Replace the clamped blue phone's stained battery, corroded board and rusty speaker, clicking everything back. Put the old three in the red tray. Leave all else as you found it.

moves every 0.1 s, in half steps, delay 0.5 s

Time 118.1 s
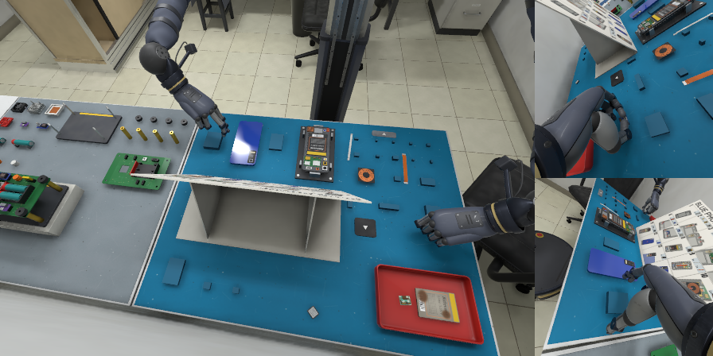C560 R451646385501600500584499446095t515492624i524601626m506602625r490540566l479539560e439581471 L594656305500600507600500501000t518465606i519445608m507456567r490459560l479460554e641582368

L430500586499504501500t501497499i501503498
L432500585499504501500t500498499
L433500586500504500500
L433500586500504500500i500502499l500500501
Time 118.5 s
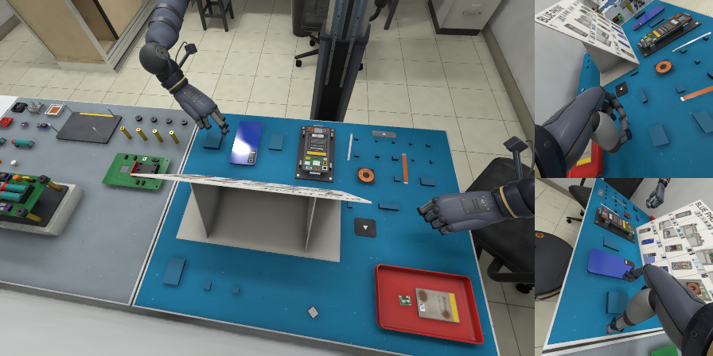C560 R451646385501600500584499446095t515492624i524601626m506602625r490540566l479539560e439580471 L590643310500600507600500500000t518465606i519445608m507456567r490459560l479460554e650578371

L430500586499504501500r500500501
L430500586499504501500
L430500586499506501500
L433500586
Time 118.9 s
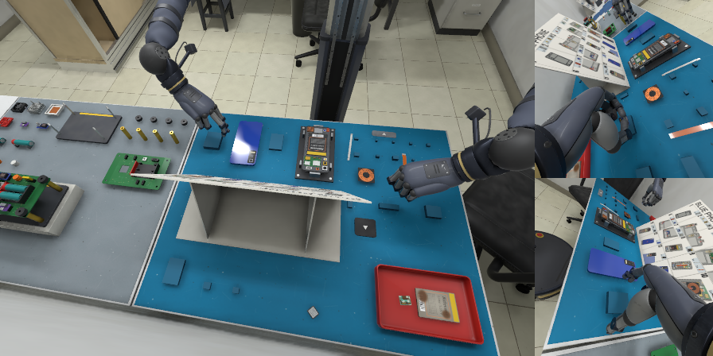C560 R451646385501600500584499446095t515492624i524601626m506602625r490540566l479539560e439580471 L578642326501600506600500497000t518465606i519445608m507456567r490459560l479460554e653580377

L432500585499504501500
L432500585497504500500
L432498588499504499500
L433502586500504500500
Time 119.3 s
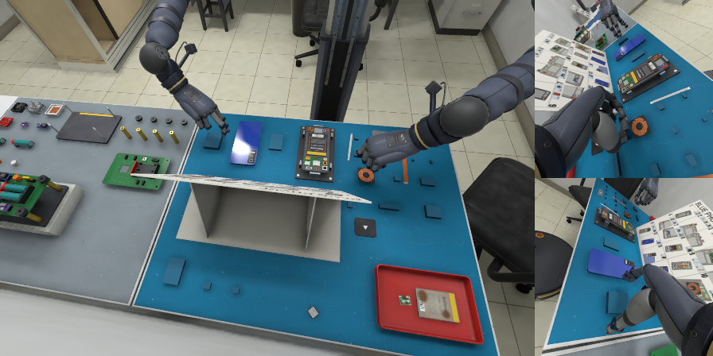C560 R451646385501600500584499446095t515492624i524601626m506602625r490540566l479539560e439580471 L561642348501600505600500493000t518465606i519446608m507456567r490459560l478460555e651584382

L440520574499504501500
L452540560499504501500
L472548535
L493544513500502500500
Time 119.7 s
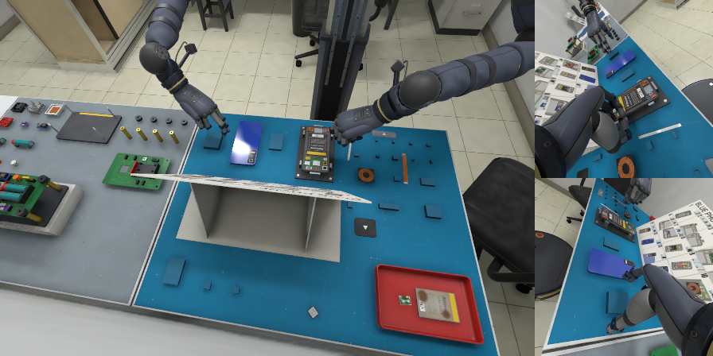C560 R451646385501600500584499446095t515492624i524601626m506602625r490540566l479539560e439580471 L547642367501600503600500490000t517465606i519446608m507456567r490459561l478460555e644592387

L501528501
hold
hold
hold
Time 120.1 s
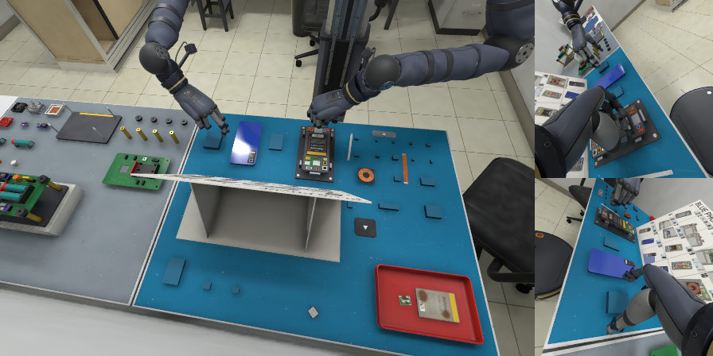C560 R451646385501600500584499446095t515492624i524601626m506602625r490540566l479539560e439580471 L535645382501600502599500488000t518465606i519446608m507456567r490459561l478460555e634599394

hold
hold
hold
L500508497500498500500
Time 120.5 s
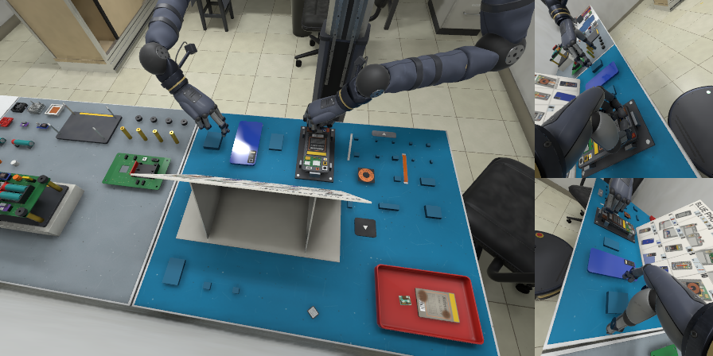C560 R451646385501600500584499446095t515492624i524601626m506602625r490540566l479539560e439580471 L533652385501600502599499486000t517465606i519446608m507456567r490459561l478460555e633600395

L499516496
L499516499500498500500
L500510500
hold
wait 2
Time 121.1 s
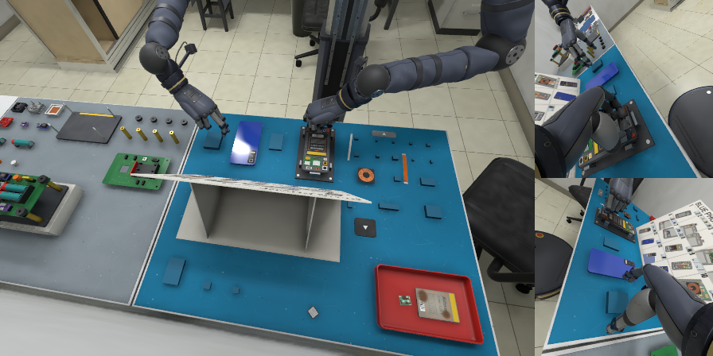C560 R451646385501600500584499446095t515492624i524601626m506602625r490540566l479539560e439580471 L533653385501600502599500487000t517465606i519446608m507456567r490459561l478460555e633601395

Lt500499499i500501499
Lt501500500i500501500
Lt500502500i500498500
Lt500503500i500497500
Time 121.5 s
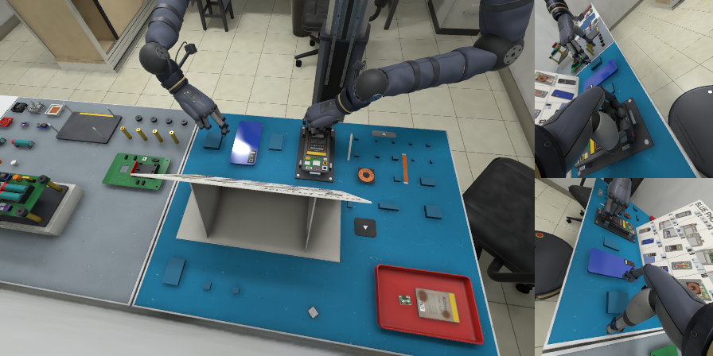C560 R451646385501600500584499446095t515492624i524601626m506602625r490540566l479539560e439580471 L533655384501600503599500488000t517465606i519446608m507456567r490459561l478460555e633601396

Li500496500
Lt499500500i499496500m500500501r500500501l500500501
Lt500499500i499497500m500500503r500500502l500500502
L500496500
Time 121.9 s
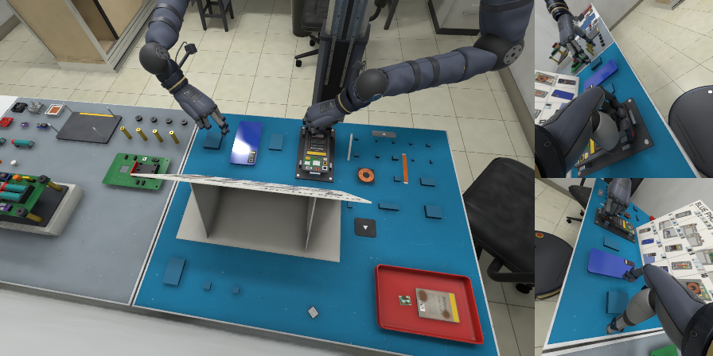C560 R451646385501600500584499446095t515492624i524601626m506602625r490540566l479539560e439580471 L533655384501600502599500488000t518465606i519445608m507456567r490459561l478460555e633601396

L500494500
L500494500m500500502r500500502l501500501
L500496500m500500502l501501502
Lr500500502
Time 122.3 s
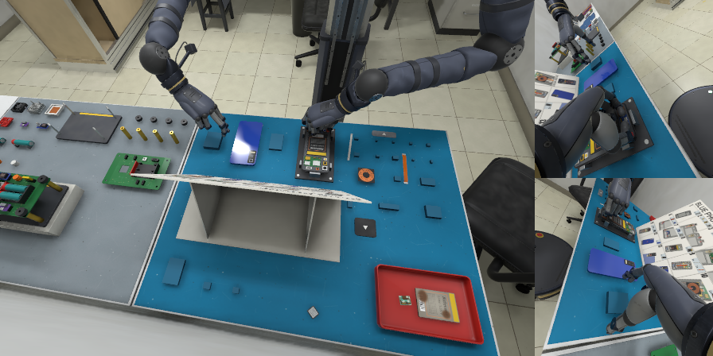C560 R451646385501600500584499446095t515492624i524601626m506602625r490540566l479539560e439580471 L533655384501600502599500488004t517468606i519442608m507456568r490459561l478460555e633601396

Lm499500502r500500502
Lm499500502l500500501
hold
L500500500503502500500t500495500i501505500m500500502
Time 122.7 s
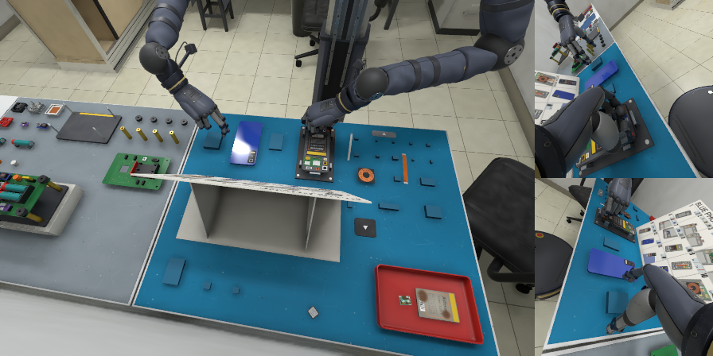C560 R451646385501600500584499446095t515492624i524601626m506602625r490540566l479539560e439580471 L533654384501600502599500488004t518467606i518440608m507456570r490459563l478460557e633601396

L503500500507504499500m500500501
L506502500508504500500
L503508500i500505500
L500512500t500499500i500505500
L499512501t500499500
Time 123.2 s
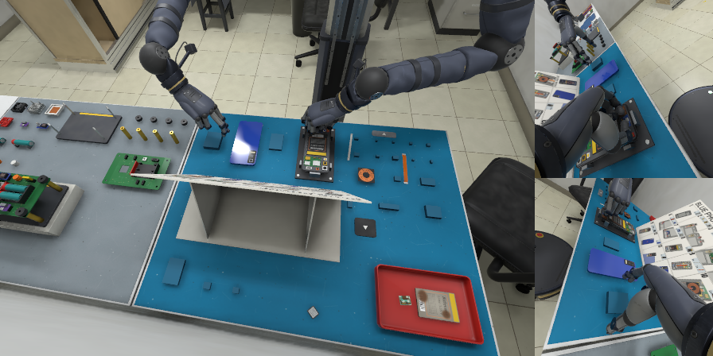C560 R451646385501600500584499446095t515492624i524601626m506602625r490540566l479539560e439580471 L533654384501600503599500488004t518467606i518440608m506457573r490459566l478461559e633601396

L503516500t500497500
L503520500
L503522500
hold
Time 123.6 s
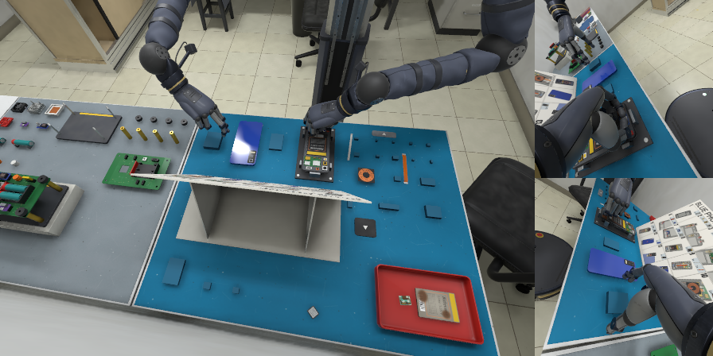C560 R451646385501600500584499446095t515492624i524601626m506602625r490540566l479539560e439580471 L533655384501600507599500486000t518462606i519445608m506457574r490459566l478461559e633600394

L506514500
L506506500
L503502500t500498502
L503502500t500497501
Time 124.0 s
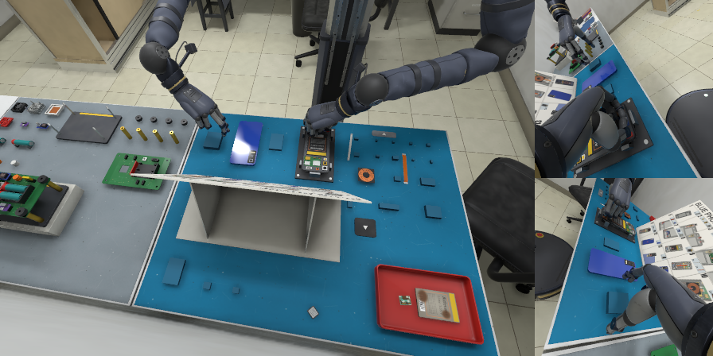C560 R451646385501600500584499446095t515492624i524601626m506602625r490540566l479539560e439580471 L533656384500600507599501486000t518461605i519448607m506457574r490459566l478461559e632600394

Lt501496498i501504498
Lt502486490i503514490m500500498r500500498l501500498
Lt504478483i505522482m500500497r500500497
R500486500 L501494501t503481486i504518486r500500498
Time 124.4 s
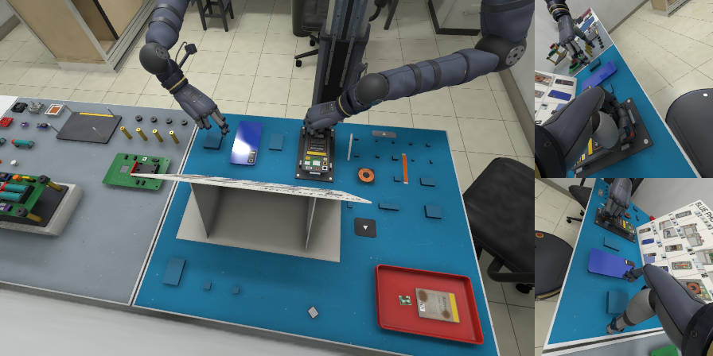C560 R451646385501600500584499446095t515492624i524601626m506602625r490540566l479539560e439580471 L533656384500600507599501486000t517460606i519448607m506457574r490459566l478461559e633600394

R500460500 L500476500t502492495i502506494m501500500r500501500
R500444500 L490464498t501507500i499491500m500500502r500500502l500500502
R500444500 L472468497t500513502i498486501
R500460500 L469480497m499500502r500500502
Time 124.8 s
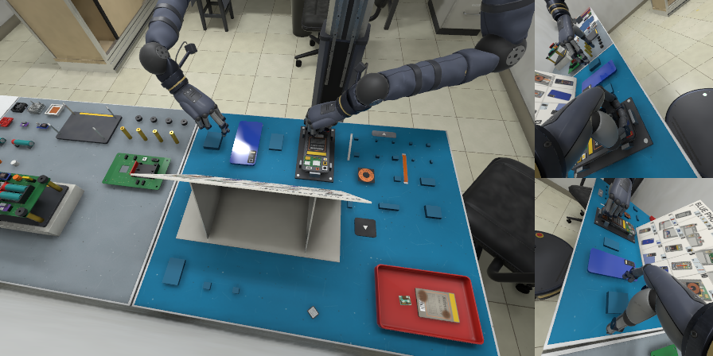C560 R451646385501600500584499446095t515492624i524601626m506602625r490540566l479539560e439580471 L533656384501600507599500486000t517459606i520448607m506457574r490459565l478461559e632600394

L482492498
R500498500 Lt500503499
hold
L500512500t500500499m500499500
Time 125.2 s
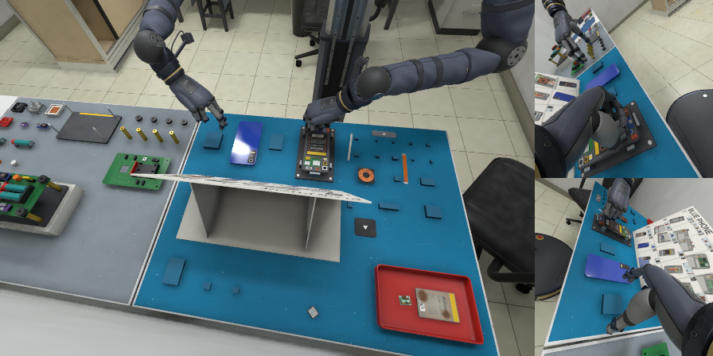C560 R451637385500600499584499446095t515492624i524601626m506602625r490540566l479539560e437577472 L532650384501600507599500486000t518460605i519446606m507457573r490460565l479461558e632600393

L497532500
L496538498
L497530500
L500516500
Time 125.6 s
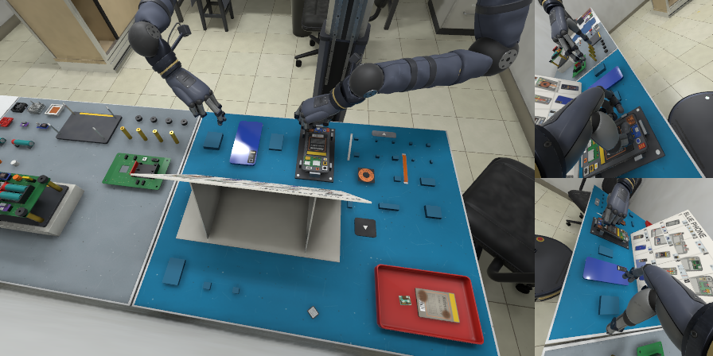C560 R451633385501600500584499446095t515492624i524601626m506602625r490540566l479539560e435575473 L528649384501600507599500485010t517471607i517435608m506457574r490460566l479461559e628601392

L500506500
hold
hold
hold
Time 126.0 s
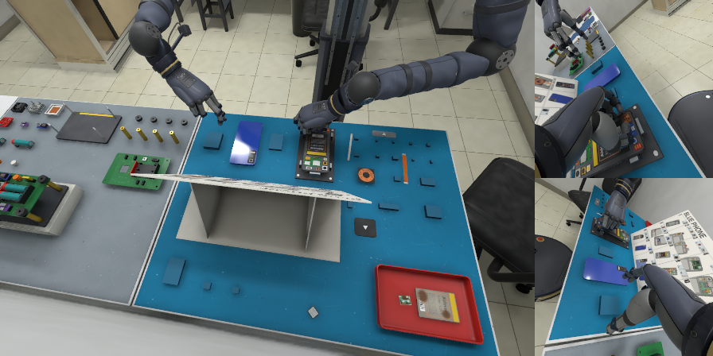C560 R451633385501600500584499446095t515492624i524601626m506602625r490540566l479539560e435575473 L528654384501600507599500485010t517471606i517435608m506456574r490460566l479461559e627602393

Lt500495500i500505500
hold
L503504500
Lt500501500i500501500
Lt501497499i501504498m500500499r500500499l500500499
Lt501494497i501508496m500500497r500500497l500500497
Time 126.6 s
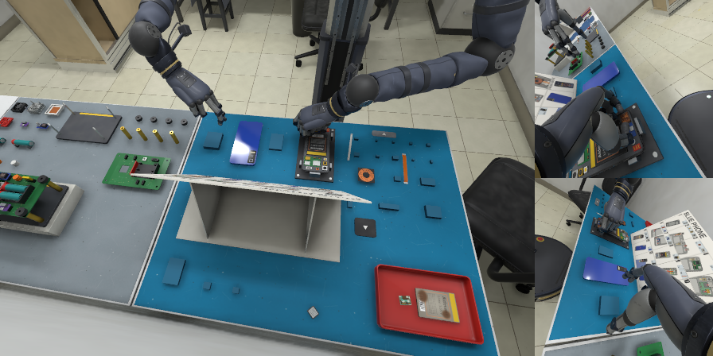C560 R451633385501600500584499446095t515492624i524601626m506602625r490540566l479539560e435575473 L527656384501600507599500486010t517471606i518435607m506456574r490460566l479461559e627602393

Lt501491496i502510495l501500497
Lm500500497r500500497
L503502500t501490496m500500497r500500497l501499498
L501498501m500500497l501500498
L501494501m500500497r500500497l500500498
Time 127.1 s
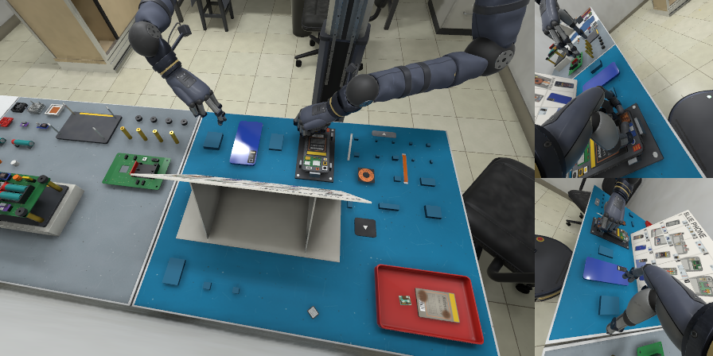C560 R451633385501600500584499446095t515492624i524601626m506602625r490540566l479539560e435575473 L527656384501600507599500486008t517470606i518438608m506456573r490460565l479461559e627602393

L501490501m500500497r500500497l500500498
L501482501
L501478499m500500497r500499497l500499498
L500478497
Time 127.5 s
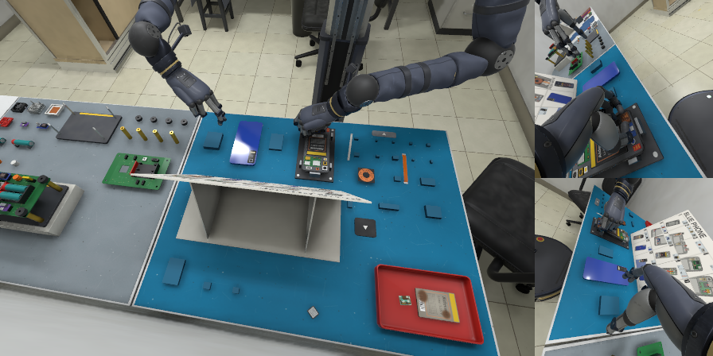C560 R451633385501600500584499446095t515492624i524601626m506602625r490540566l479539560e435575473 L527656384501600507599500486007t518469606i518437608m506456569r490460562l479460556e627602393

L500482500
L500488500m500499498r499499499l500499499
hold
hold
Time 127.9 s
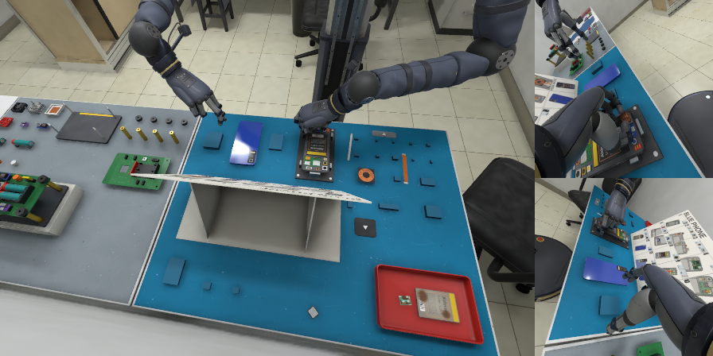C560 R451633385501600500584499446095t515492624i524601626m506602625r490540566l479539560e435575473 L527653384501600507599500485007t518469607i518437608m506456566r490460559l479460553e627602393

Lr500498499
hold
hold
B501500496
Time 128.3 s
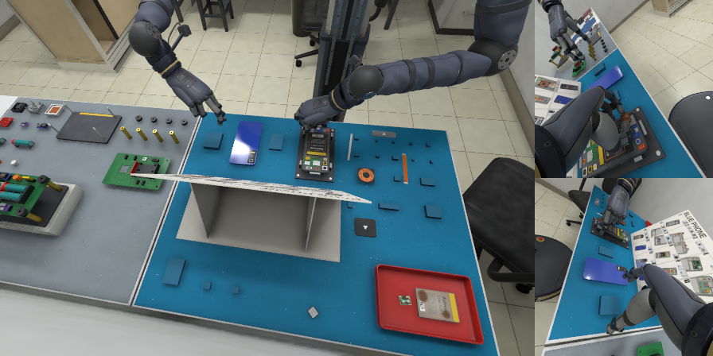C560 R451633385501600500584499446095t515492624i524601626m506602625r490540566l479539560e435575473 L527650384501600507599500486007t518469607i518437608m506456564r490459557l478459552e628601392

B506500485
B512500469
R497502500 B518499454
R496502498 L496502498 B522499442
B525498434
R499500501 B526498430
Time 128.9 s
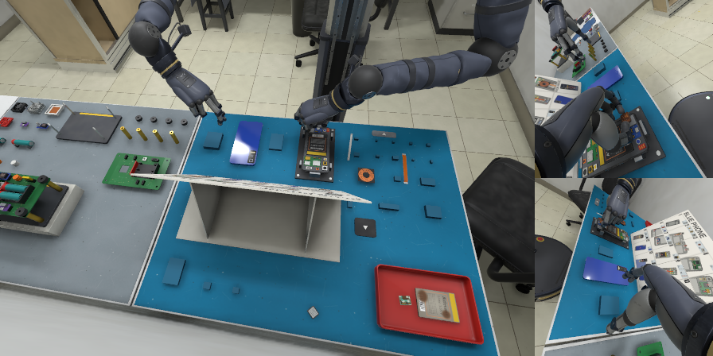C560 R451633385501600500584499446095t515492624i524601626m506602625r490540566l479539560e435575473 L527650384501600507599500485008t518469607i518438608m506455563r490457556l478458551e628601391

B526498432
B525498437
B522499445
B517499457
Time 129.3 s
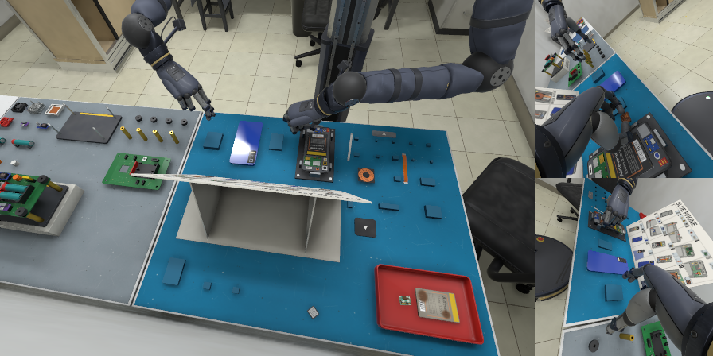C560 R444633391500600500578499437095t515492624i524601626m506602625r490540566l479539560e437575482 L519650381501600507597500475008t518469607i518438608m506455563r490457556l478458551e617601376

R501498499 B512499470
B506500486
R503498500 L503498500
hold
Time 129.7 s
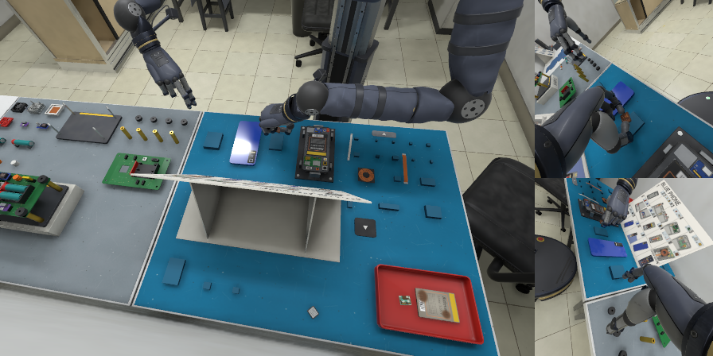C560 R430633405501600499563499423095t515492624i524601626m506602625r490540566l479539560e442575495 L502650380503600506590500456008t518469607i518438608m506455563r490457556l478458551e597601354

hold
hold
hold
hold
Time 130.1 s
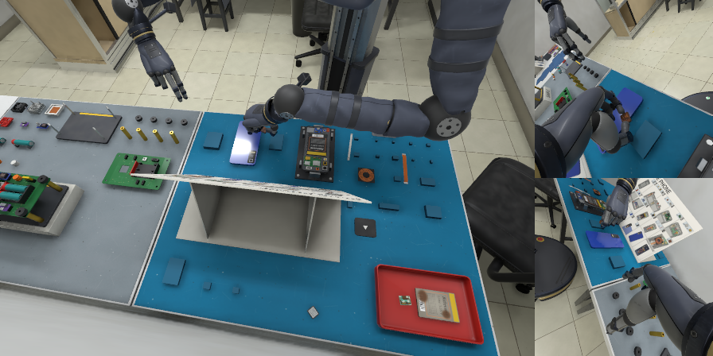C560 R423633414501600499554499416095t515492624i524601626m506602625r490540566l479539560e445575500 L491650380504600506584500445008t518469607i518438608m506455563r490457556l478458551e586601345

hold
L510478496
L524460491500498500500t500492496i501509496
L551464478500496500500i501508496
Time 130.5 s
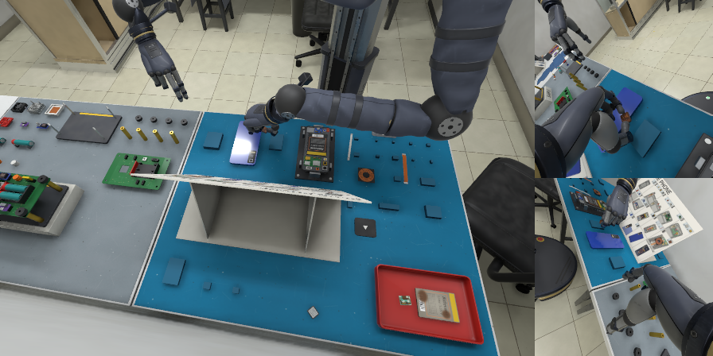C560 R423633413500600499554499416095t515492624i524601626m506602625r490540566l479539560e445575500 L492650380504600506584500445008t518469607i518438608m506455563r490457556l478458551e586601345

L580476468500494500500t500493497i501508497
L594486462500492500500i501507497
L598494461500490500500t501494497
L597498460500490500500
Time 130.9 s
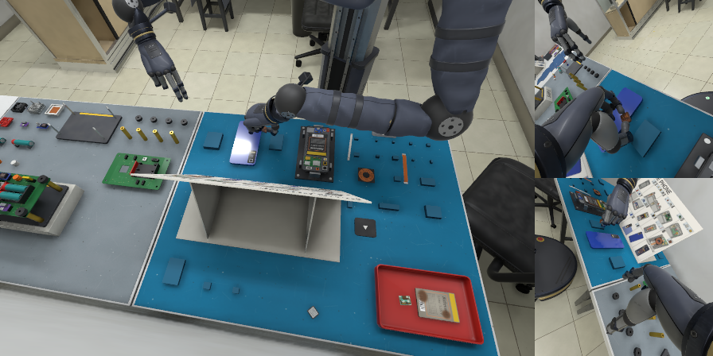C560 R423633413501600499554499416095t515492624i524601626m506602625r490540566l479539560e445575500 L492648380504600506584500445008t518469607i518438608m506455563r490457556l478458551e587601345

L596500461500492500500i501506497
L596500461500492500500t500494497
L596502458500492500500
L593502452500492500500
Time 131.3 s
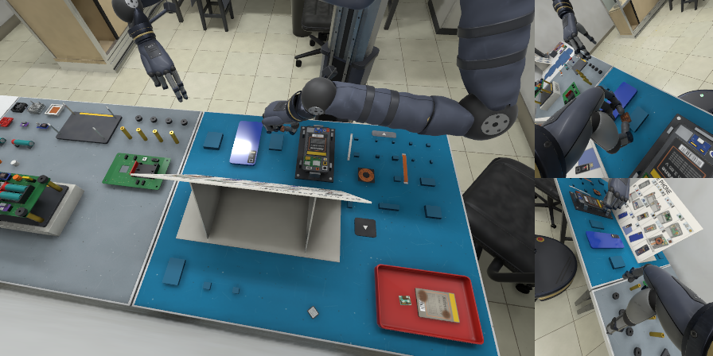C560 R423633413501600499554499416095t515492624i524601626m506602625r490540566l479539560e445575500 L507642373503600506586500449008t517469607i518438608m506455563r490457556l478458551e603594340

L587502444499490499500
L581502437499490499500
L574500429501492499500
L564500419501492499500
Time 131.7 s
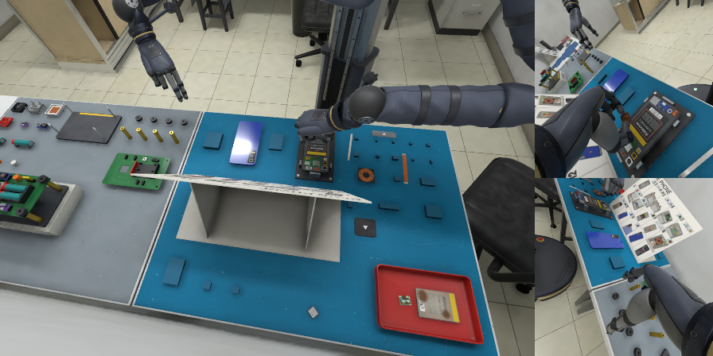C560 R423633413501600499554499416095t515492624i524601626m506602625r490540566l479539560e445575500 L526641365502600506589501455008t518469607i518438608m506455563r490457556l478458551e624577335

L554500409500492500500
L543502406500492500500
L535500403500490500500
L529500403500490500500
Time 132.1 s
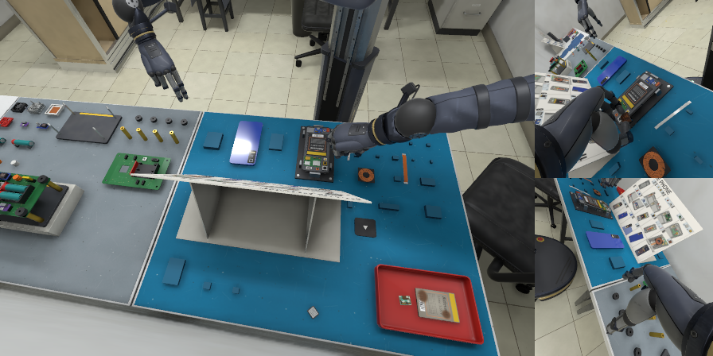C560 R423633413500600499554499416095t515492624i524601626m506602625r490540566l479539560e445575500 L546642354502600505592500461008t518469607i518438608m506455563r490457556l478458551e635553328

L525500399499492501500
L522500399499492501500
L522500399500492500500
L522500399500490500500
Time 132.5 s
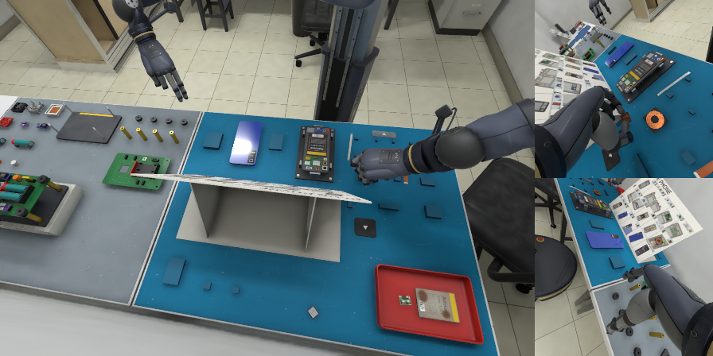C560 R423633413500600499554499416095t515492624i524601626m506602625r490540566l479539560e445575500 L560642333502600506595500468008t518469607i518438608m506455563r490457556l478458551e636538323

L523502400500490500500
L522508401499492499500
L520516403499492499500
L519530418499492499500
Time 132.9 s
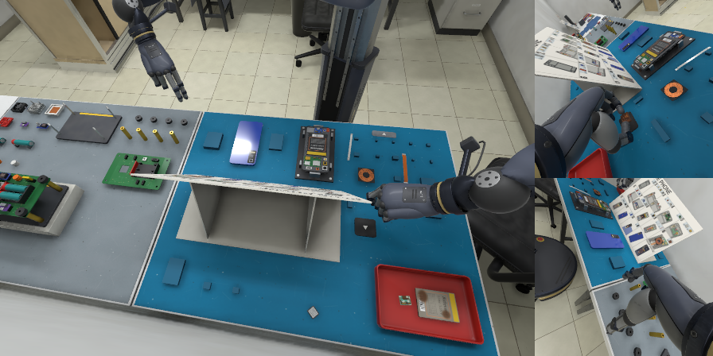C560 R423633413500600499554499416095t515492624i524601626m506602625r490540566l479539560e445575500 L565642310501600505597501474008t518469607i518438608m506455563r490457556l478458551e636537323

L514540439499494499500
L506538469
L502530493
L500516503
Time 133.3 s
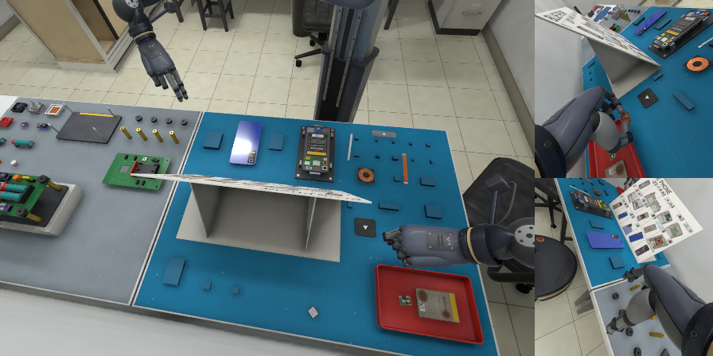C560 R423633413500600499554499416095t515492624i524601626m506602625r490540566l479539560e445575500 L569642288500600506598501481008t518469607i518438608m506455563r490457556l478458551e634546322

hold
hold
hold
hold
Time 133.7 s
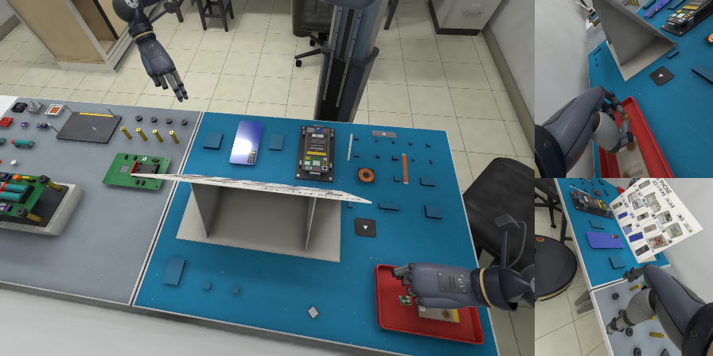C560 R423633413500600499554499416095t515492624i524601626m506602625r490540566l479539560e445575500 L572649275500600506599501485008t518469607i518438608m506455563r490457556l478458551e627558322

L503522500
L503544500
L501544501501500501500
L503532500
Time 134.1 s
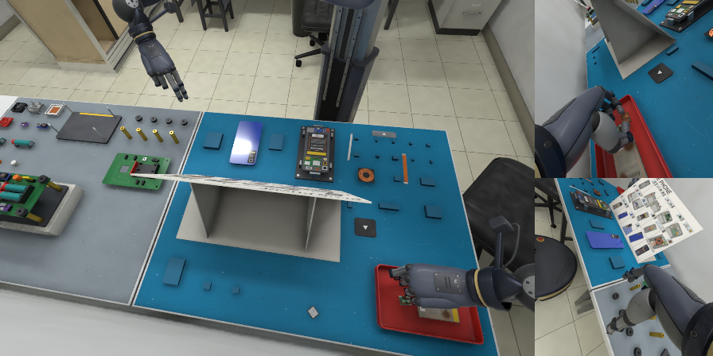C560 R423633413500600499554499416095t515492624i524601626m506602625r490540566l479539560e445575500 L572652275501600505599500485008t518469607i518438608m506455563r490457556l478458551e626560322

L501516499
L500504500
hold
hold
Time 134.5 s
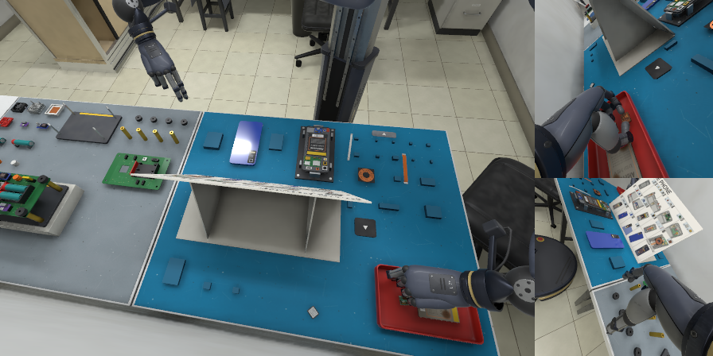C560 R423633413500600499554499416095t515492624i524601626m506602625r490540566l479539560e445575500 L573658275500600505599500485008t518469607i518438608m506455563r490457556l478458551e624564322

hold
Lt500497499i501503499
Lt499500500i500501500
Lt500502500i500498500
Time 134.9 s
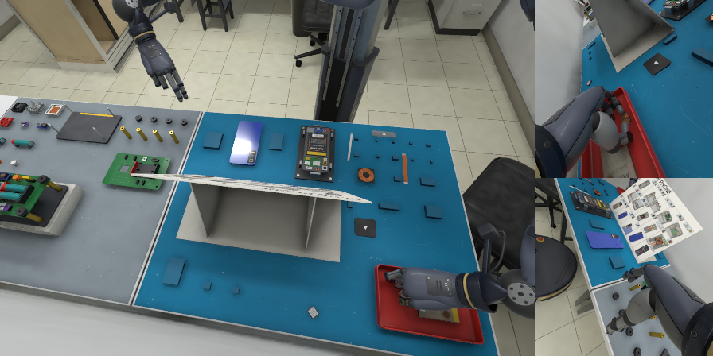C560 R423633413500600499554499416095t515492624i524601626m506602625r490540566l479539560e445575500 L573661275500600506599501485008t518469607i518438608m506455563r490457556l478458551e621567323

Lt500503501i499497500
Lt500505500i499495500m500500501
Lt500503500m500501505r500501502l500501504
Lm500502507r500502506l500501503
Lm500502508r500501504l501502506
L500498500m500500506r500501506l501501504
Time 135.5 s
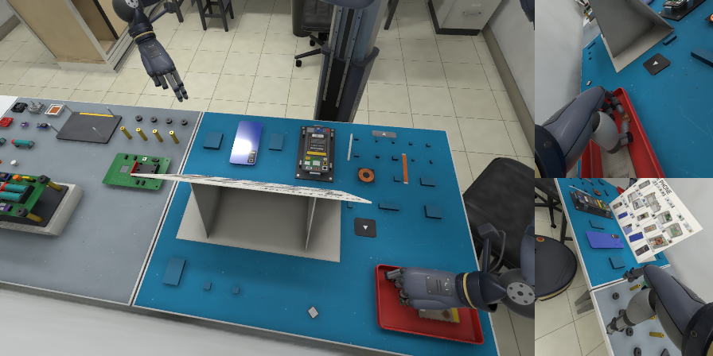C560 R423633413500600499554499416095t515492624i524601626m506602625r490540566l479539560e445575500 L573661275500600506599501485008t517470607i518438608m506455563r490457556l478458551e622567323

L500494500m500499504r500501505l501501504
L500488500m500499503
L500482500i500500499r500500502
L500484500r500500501l500500501
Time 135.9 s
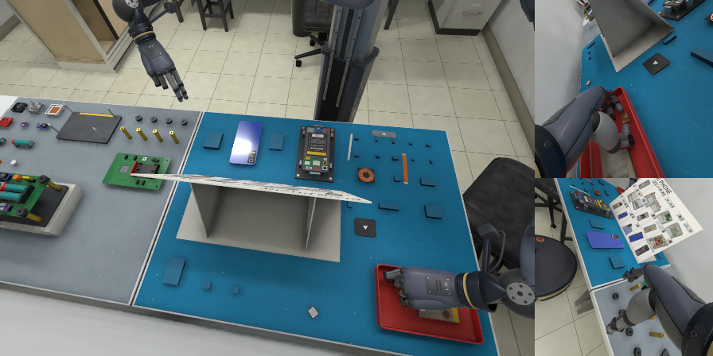C560 R423633413500600499554499416095t515492624i524601626m506602625r490540566l479539560e445575500 L573661275500600506599501485014t517474607i517433608m506456567r490458558l478459554e622567323

hold
L500498500
hold
hold
